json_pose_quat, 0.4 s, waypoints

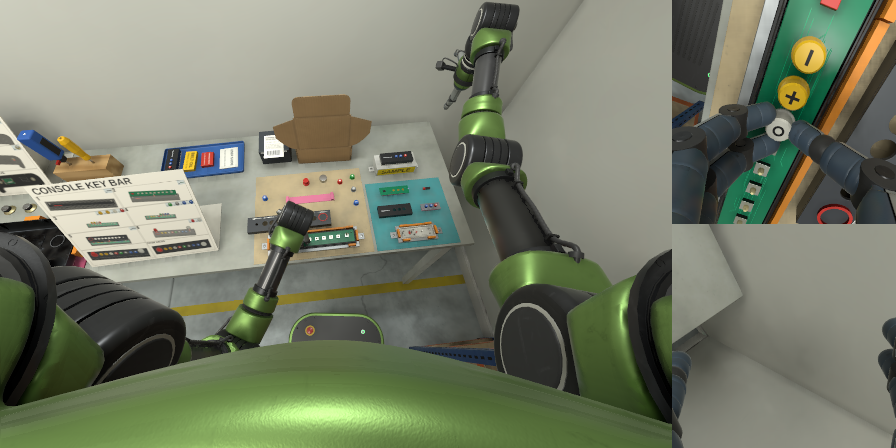R 858 -357 308, 70 -12 -71, 69 -12 71, 126, tips 0 -75 146, 12 74 147, -12 74 147. L 420 124 41, -9 -5 -99, 92 38 -10, 6, tips 0 11 145, 12 -14 147, -12 -10 146. Camera 95 0 835, 43 1 -90, 2 -100 0
{"right": {"position": [0.858, -0.357, 0.308], "rotation": [0.293, 0.707, 0.594, 0.248], "gripper": 0.126, "thumb": [0.000, -0.075, 0.146], "index": [0.012, 0.074, 0.147], "middle": [-0.012, 0.074, 0.147]}, "left": {"position": [0.420, 0.124, 0.041], "rotation": [0.024, -0.555, -0.831, 0.045], "gripper": 0.006, "thumb": [0.000, 0.011, 0.145], "index": [0.012, -0.014, 0.147], "middle": [-0.012, -0.010, 0.146]}}

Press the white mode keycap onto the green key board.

{"right": {"position": [0.858, -0.357, 0.307]}, "left": {"position": [0.420, 0.125, 0.031], "rotation": [0.025, -0.554, -0.831, 0.046], "gripper": 0.000, "thumb": [0.000, -0.001, 0.140], "index": [0.012, -0.002, 0.142], "middle": [-0.012, 0.000, 0.143]}}
